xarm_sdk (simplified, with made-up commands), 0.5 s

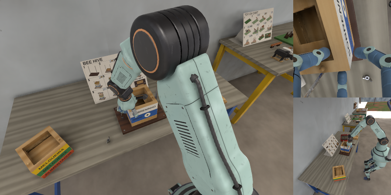R 483 -16 905, 13 -18 -97, -58 78 -22, 47, tips 0 -32 147, 28 16 147, -27 16 146. Base. Camera 40 167 1521, 57 -37 -74, -54 -84 0
arm.set_servo_cartesian([482.5, -15.9, 904.6, -167.0, -0.1, -143.3])
arm.set_gripper_position(283)
arm.move_thumb(0.0, -31.9, 146.6)
arm.move_index(27.6, 15.9, 146.8)
arm.move_middle(-27.1, 15.8, 146.3)
base.move(0.0, 0.0, 0.0)

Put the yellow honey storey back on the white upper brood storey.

arm.set_servo_cartesian([476.0, 48.5, 936.8, -168.4, 0.1, -140.5])
arm.set_gripper_position(284)
arm.move_thumb(0.0, -31.9, 146.7)
arm.move_index(27.4, 15.9, 146.8)
arm.move_middle(-27.4, 15.6, 146.5)
base.move(0.2, 0.0, 0.0)
